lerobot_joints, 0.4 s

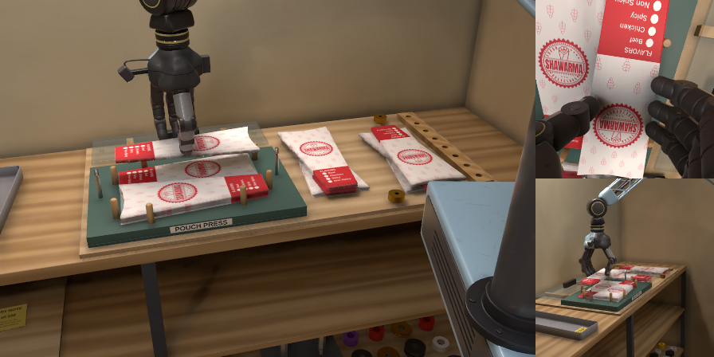R joints -47 49 5 79 -5 52 31, 565 614 119, 0 0 -100, 93 38 0, 55, tips 0 -41 176, 30 38 178, 0 38 178, -30 38 178. Torso joints 569. Camera -432 396 582, 87 4 -49, 4 -100 -1
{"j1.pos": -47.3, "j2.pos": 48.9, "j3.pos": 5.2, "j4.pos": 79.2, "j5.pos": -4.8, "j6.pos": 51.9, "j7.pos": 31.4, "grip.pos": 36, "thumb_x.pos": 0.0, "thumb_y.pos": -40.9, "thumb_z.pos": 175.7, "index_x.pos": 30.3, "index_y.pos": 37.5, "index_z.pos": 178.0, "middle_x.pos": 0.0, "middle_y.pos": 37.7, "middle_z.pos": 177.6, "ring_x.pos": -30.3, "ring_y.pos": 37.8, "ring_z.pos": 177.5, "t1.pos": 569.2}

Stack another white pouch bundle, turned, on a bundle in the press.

{"j1.pos": -47.2, "j2.pos": 51.5, "j3.pos": 5.2, "j4.pos": 79.8, "j5.pos": -4.6, "j6.pos": 48.4, "j7.pos": 31.4, "grip.pos": 27, "thumb_x.pos": 0.0, "thumb_y.pos": -38.6, "thumb_z.pos": 174.8, "index_x.pos": 30.3, "index_y.pos": 36.9, "index_z.pos": 177.6, "middle_x.pos": 0.0, "middle_y.pos": 36.6, "middle_z.pos": 177.3, "ring_x.pos": -30.3, "ring_y.pos": 36.6, "ring_z.pos": 177.2, "t1.pos": 569.2}
